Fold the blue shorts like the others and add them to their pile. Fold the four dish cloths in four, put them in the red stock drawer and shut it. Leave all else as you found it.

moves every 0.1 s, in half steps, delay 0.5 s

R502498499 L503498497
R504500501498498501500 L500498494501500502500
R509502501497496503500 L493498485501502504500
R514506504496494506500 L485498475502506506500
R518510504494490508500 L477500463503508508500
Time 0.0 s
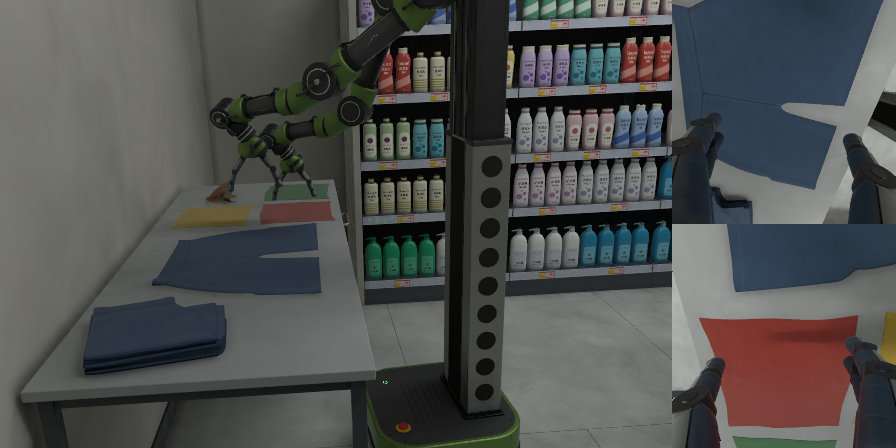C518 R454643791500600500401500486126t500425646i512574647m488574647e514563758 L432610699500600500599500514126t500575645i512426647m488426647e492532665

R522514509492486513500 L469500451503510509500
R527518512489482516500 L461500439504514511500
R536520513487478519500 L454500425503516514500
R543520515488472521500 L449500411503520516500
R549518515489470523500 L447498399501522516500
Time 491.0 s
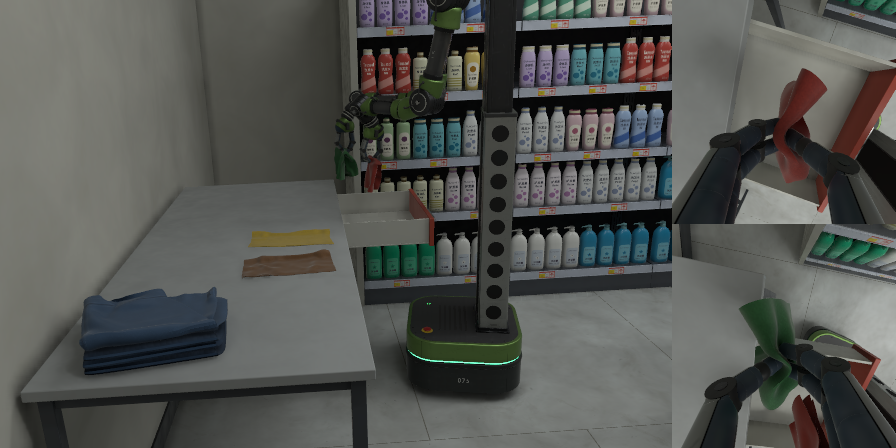C518 R505629935501600500594500533000t500491644i512503646m488503646e602566910 L531630880486599501596513526000t500507645i512491647m488491646e582564812

hold
hold
hold
hold
hold
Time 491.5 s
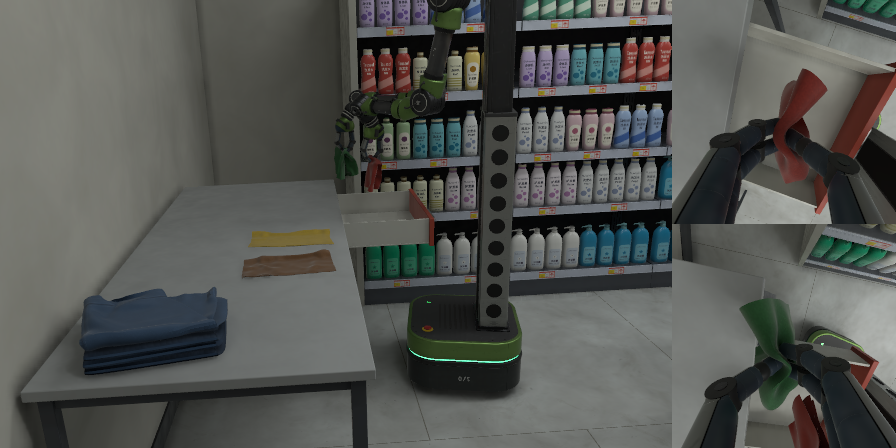C518 R505629935501600500594499533000t500491644i512503646m488503646e602566911 L531629880486599502596513527000t500507645i512491647m488491646e583564813

hold
hold
hold
hold
hold
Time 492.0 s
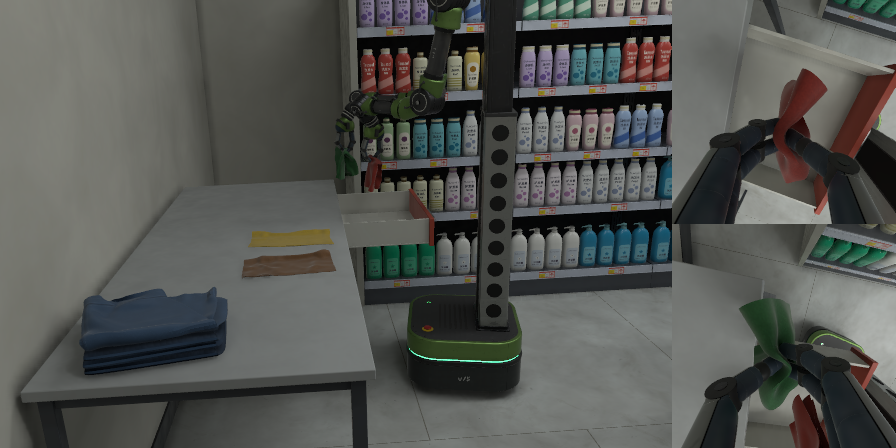C518 R505629936501600500594500533000t500491644i512503646m488503646e602566911 L531629881486599502596513527000t500507645i512491647m488491646e582564813

hold
hold
hold
hold
hold
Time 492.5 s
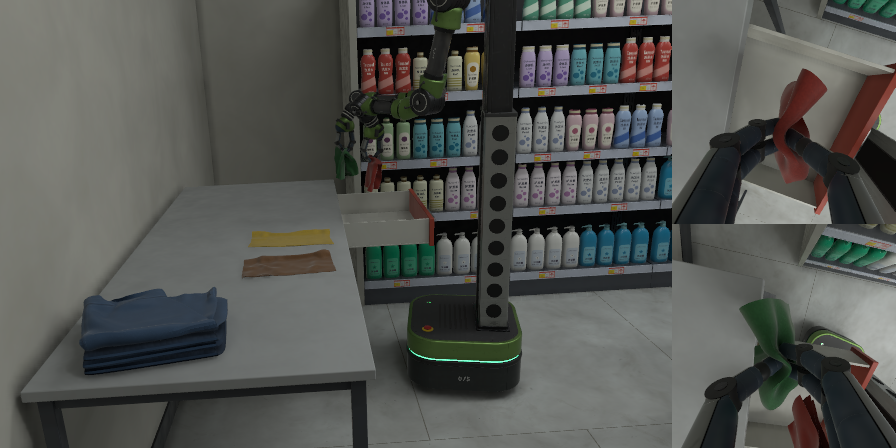C518 R505629936501600500594500533000t500491644i512503646m488503646e602566911 L531629881486599502596513527000t500507645i512491647m488491646e582564813

hold
hold
hold
hold
hold
hold
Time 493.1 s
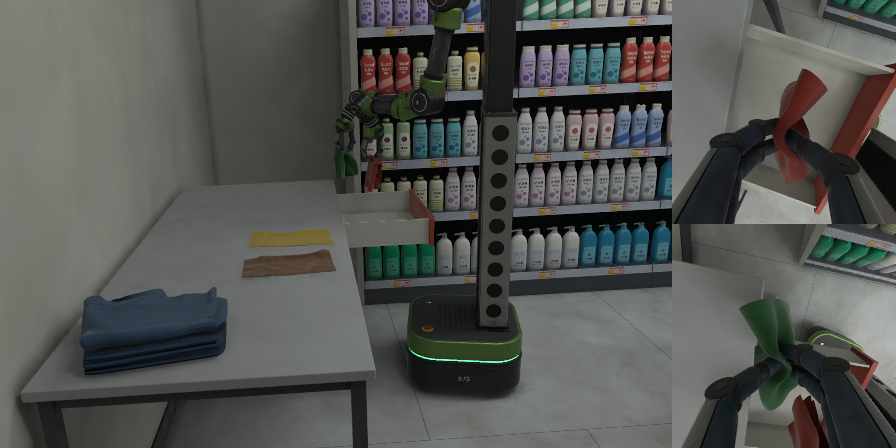C518 R505629936501600500594500533000t500491644i512503646m488503646e602566911 L531629880486599502596513527000t500507645i512491647m488491646e582564813

hold
R503498497500498500500 L500500494500498500500
R504498494502494499500 L496500489500494500500
R507500489502490499500 L493502479500490500500
R508500487502488499500 L489502474502486499500
R509500484501484497500 L487502466503482501500
R511500482503480497500 L482504460503480501500
R512500479503476497500 L482504451503476501500
R513500477504474499500 L480504446503472501500
R515500474504472499500 L480504441503470501500
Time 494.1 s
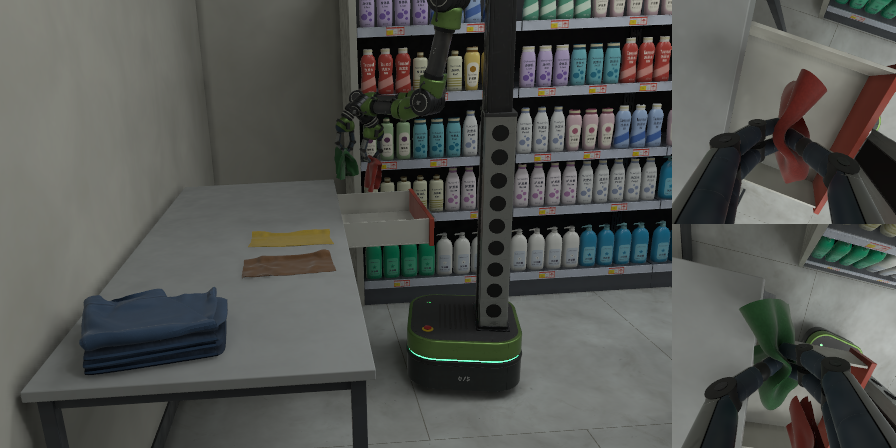C518 R506629935501600500593499536000t500491644i512503646m488503646e603566911 L530630879486599501595513530000t500507645i512491647m488491646e583564812

R515502474504470499500 L480506439502468499500
R515502474503468497500 L482504441502468499500
R515502474503468497500i500479488 L484504440502468499500
R514500472502470499500 L487502441503468501500
R515500474502470499500 L489502441503468501500t500473483
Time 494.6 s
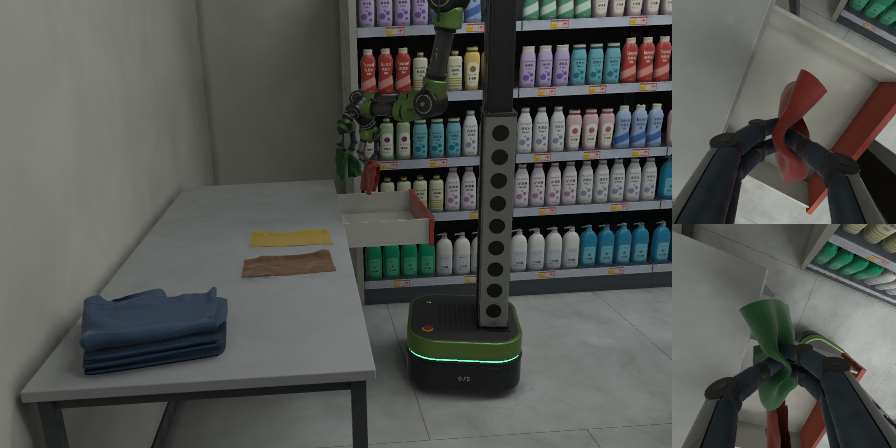C518 R508630931502600503587497550000t500491644i512503646m488503646e604566910 L526631870486599501588512545000t500507645i512491647m488491646e586566807

R515500474502470499500 L491502442503468501500
R513498475502470499500 L494502443503468501500
R512498473501470502500 L494500443502468499500
R512498473501468502500 L496500444502468499500i500522488
R513498475501468502500 L496498444504468499500
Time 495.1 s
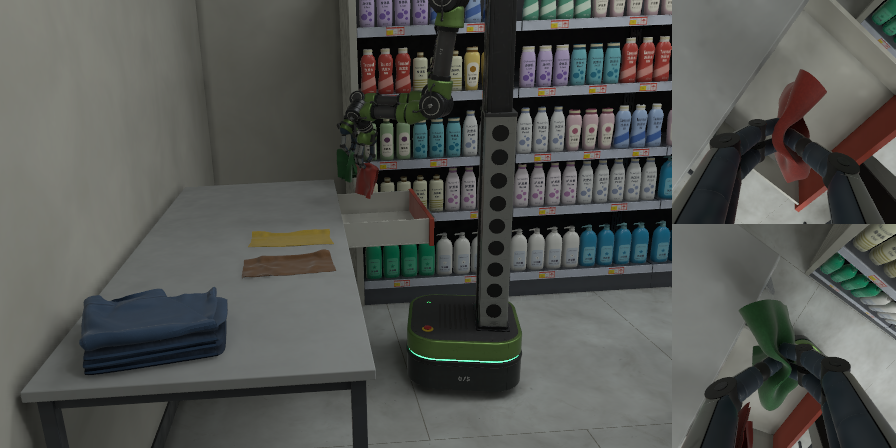C518 R510630926503600506574494567000t500491644i512503646m488503646e605566909 L523632858486599499576511564000t500507645i512491647m488492646e591566801

R513498475501468502500 L501498445504468501500
R512498473499470503500 L501498445504468501500
R512498473499470503500 L503498446502468499500
R512498473499470503500 L504496448502468499500
R512498473499470503500 L506496449502468499500
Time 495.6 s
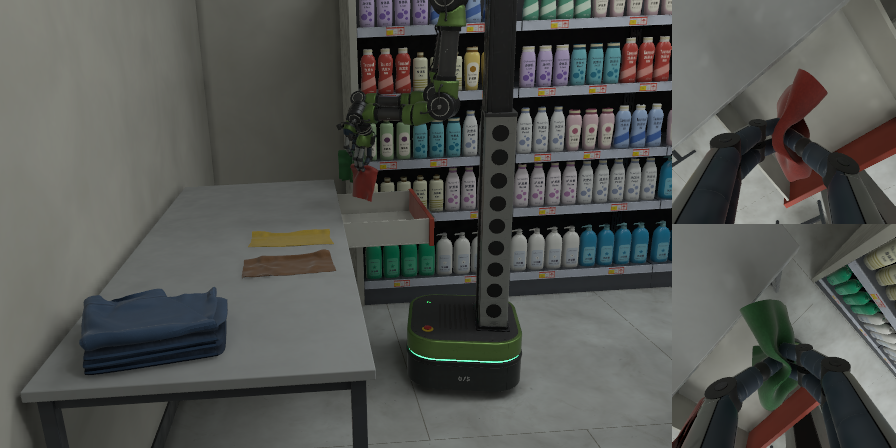C518 R513630921501600508557493582000t500491644i512503646m488503646e606566909 L521632846487599498559509580000t500506644i512491646m488492646e597567797

R512498473499470503500 L506496449504468501500
R512498473499470503500 L509494451504470501500
R512498473497468503500 L509494451504470501500
R514496472497468503500 L509494453504468499500
R514496472495470504500 L512494454504468499500
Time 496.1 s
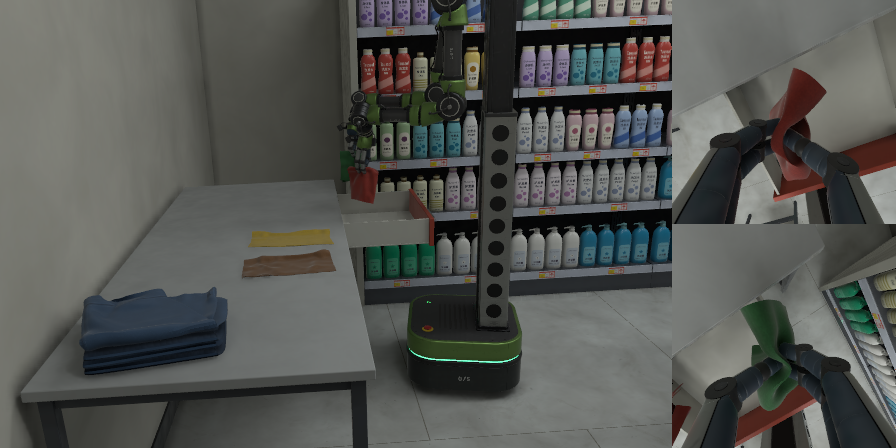C518 R515630916497600507538494592000t500491644i512503646m488503646e607566908 L521632835488599498540507592000t500505644i512492646m488492646e604567795

R511496471496470506500 L513492456504468499500
R512496473496472506500 L514492460503472501500
R511496475497474503500t500525485 L513492464503474501500
R510496480497480503500 L511494471503478501500
R509496482497482503500 L509494476502482499500
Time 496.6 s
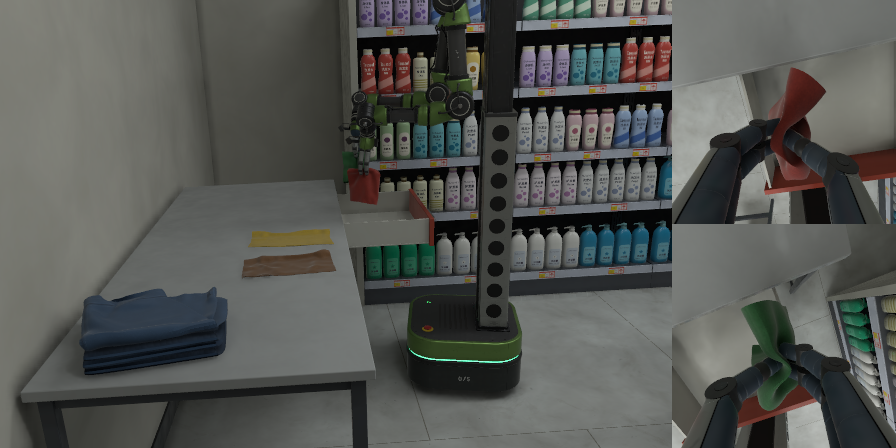C518 R517630910494600505517496598000t500491644i512503646m488503646e608567907 L522631825489599499518504598000t500505644i512492646m488492646e611566795

R506498487499486503500 L508496480502486499500
R505498490498490501500 L506496485502488499500
hold
Li500521489
hold
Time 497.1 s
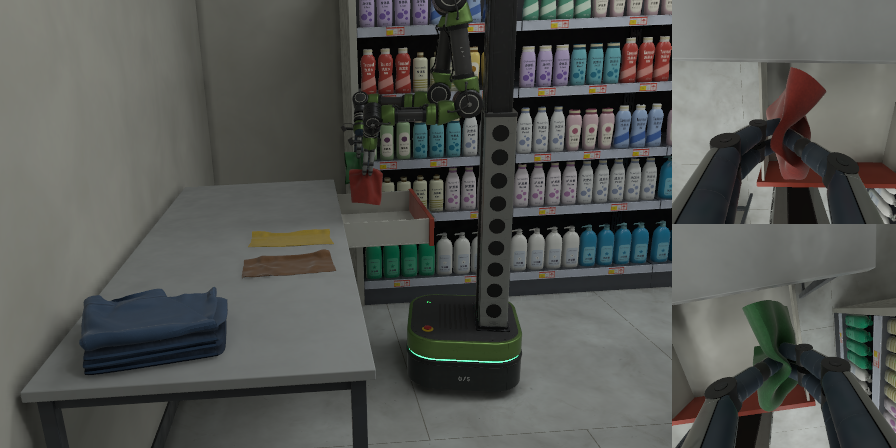C518 R519629905490600501499499600000t500491644i512503646m488503646e609567907 L525630818489599499499501600000t500505644i512492646m488492646e617565796

hold
hold
R502504499501500502500 L502502499
R502516499e502516499 L502516499e500516500
R504534499e502534499 L502534499e500534500
